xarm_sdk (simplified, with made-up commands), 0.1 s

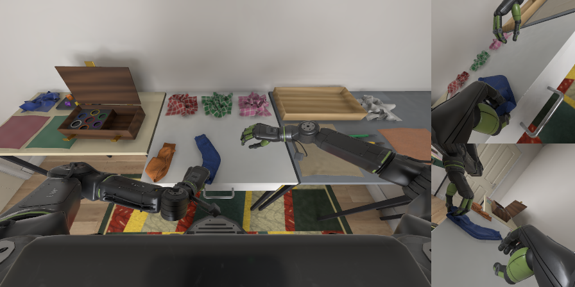R 445 -139 851, 12 48 -87, 22 85 49, 24, tips 15 27 124, 21 66 125, 4 67 125, -13 67 122, -27 68 110. L 297 46 794, 13 -5 -99, -93 33 -14, 4, tips 16 -40 122, 21 -58 125, 4 -61 125, -12 -58 122, -28 -59 109. Base. Head 0 55. Camera 94 -1 1362, 57 0 -82, 0 -100 0
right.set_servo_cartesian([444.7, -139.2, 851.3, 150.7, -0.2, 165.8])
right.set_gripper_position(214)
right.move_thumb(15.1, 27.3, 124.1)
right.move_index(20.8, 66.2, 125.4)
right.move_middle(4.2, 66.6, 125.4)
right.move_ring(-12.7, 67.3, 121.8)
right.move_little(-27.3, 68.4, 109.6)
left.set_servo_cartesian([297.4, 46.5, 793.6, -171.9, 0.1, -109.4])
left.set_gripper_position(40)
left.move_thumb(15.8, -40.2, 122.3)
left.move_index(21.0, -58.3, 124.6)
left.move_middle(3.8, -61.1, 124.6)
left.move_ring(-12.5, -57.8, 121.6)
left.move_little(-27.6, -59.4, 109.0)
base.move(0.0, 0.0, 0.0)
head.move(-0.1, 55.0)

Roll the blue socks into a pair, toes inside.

right.set_servo_cartesian([444.7, -139.2, 851.4, 150.7, -0.2, 165.8])
right.set_gripper_position(212)
right.move_thumb(15.2, 26.8, 124.1)
right.move_index(20.8, 66.0, 125.4)
right.move_middle(4.3, 66.6, 125.3)
right.move_ring(-12.5, 67.1, 121.9)
right.move_little(-27.3, 68.6, 109.6)
left.set_servo_cartesian([297.1, 46.2, 795.2, -176.7, 0.0, -109.5])
left.set_gripper_position(0)
left.move_thumb(15.8, -42.2, 122.3)
left.move_index(21.0, -57.3, 124.6)
left.move_middle(3.8, -60.1, 124.6)
left.move_ring(-12.5, -56.7, 121.6)
left.move_little(-27.5, -58.6, 108.9)
head.move(-0.3, 55.1)
